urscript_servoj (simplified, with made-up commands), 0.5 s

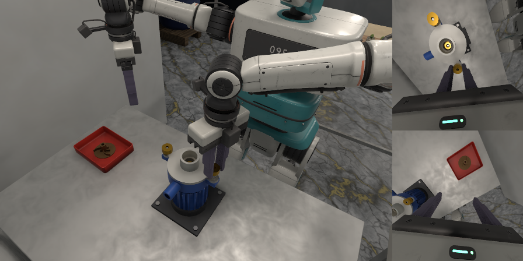R joints 115 69 -94 112 -74 105 82, 388 -336 267, 0 0 -100, -62 -79 0, 100. L joints 121 9 -115 86 -57 75 141, 453 11 221, 0 0 -100, -97 26 0, 27. Torso joints 346. Base. Camera 785 188 708, -59 -41 -69, -59 81 2
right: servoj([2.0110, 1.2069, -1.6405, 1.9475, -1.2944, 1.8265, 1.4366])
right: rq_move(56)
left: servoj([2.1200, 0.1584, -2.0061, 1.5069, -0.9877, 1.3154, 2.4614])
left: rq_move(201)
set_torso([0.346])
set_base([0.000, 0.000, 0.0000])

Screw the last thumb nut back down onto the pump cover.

right: servoj([2.0105, 1.2065, -1.6408, 1.9461, -1.2946, 1.8262, 1.4358])
left: servoj([2.0965, 0.1550, -2.0231, 1.5214, -1.0089, 1.2834, 2.4730])
left: rq_move(254)
